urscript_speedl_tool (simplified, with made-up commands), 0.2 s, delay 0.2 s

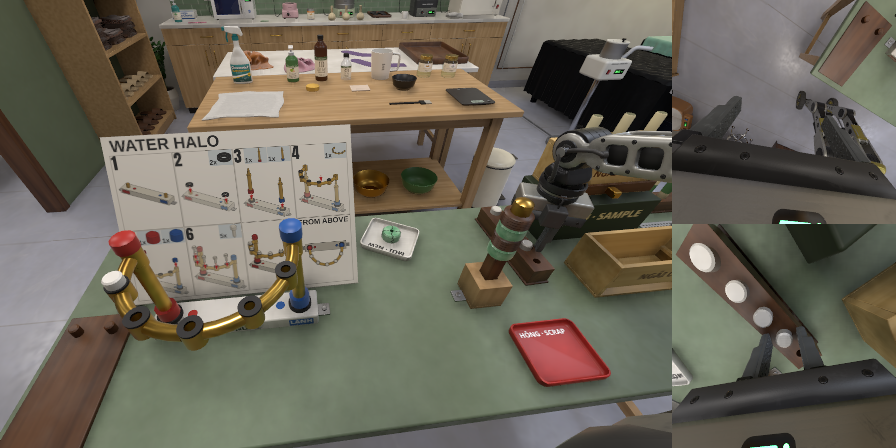R 389 441 445, 0 100 0, 95 0 -31, 34. L -536 195 17, 0 100 0, 92 0 39, 110. Base. Head -23 41. Camera 1345, 0 66 75, 100 0 0

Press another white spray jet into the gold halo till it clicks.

right: speedl(in_tool([-0.001, 0.002, 0.003, 0.02, -0.01, -0.02]), a=5)
right: rq_move(254)
left: speedl(in_tool([0.000, 0.000, 0.000, 0.00, 0.00, 0.00]), a=5)
left: rq_move(0)
set_base([0.000, 0.000, 0.00])
set_head([0.00, 0.00])
